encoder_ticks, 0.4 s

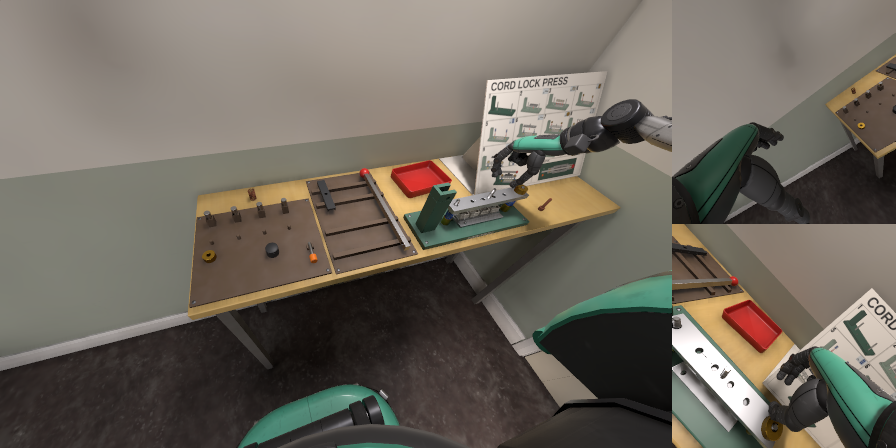R joints 47 91 -50 71 120 -49 -45, 472 -613 96, 1 0 -100, 97 22 1, 33, tips 17 23 124, 24 71 125, 6 72 125, -10 40 66, -21 39 60. L joints 94 101 -41 129 101 -91 32, 351 350 370, 0 0 -100, -100 0 0, 96, tips 15 12 123, 21 -106 124, 4 -106 125, -13 -107 122, -28 -104 102. Torso joints 221. Base. Head -18 42. Camera 144 -25 480, 60 -23 -77, -31 -95 5
2579,3084,1482,2859,3414,1487,1541,33,17,23,124,24,71,125,6,72,125,-10,40,66,-21,39,60,3116,3194,1583,3515,3193,1007,2408,96,15,12,123,21,-106,124,4,-106,125,-13,-107,122,-28,-104,102,221,0,0,2048,1843,2526

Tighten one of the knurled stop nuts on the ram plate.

2630,2985,1533,2674,3426,1284,1279,33,14,23,124,24,71,125,6,71,125,-10,40,66,-22,39,59,3116,3195,1583,3516,3193,1008,2408,96,15,12,123,21,-106,124,4,-106,125,-13,-107,122,-28,-104,102,221,0,0,2048,1843,2526
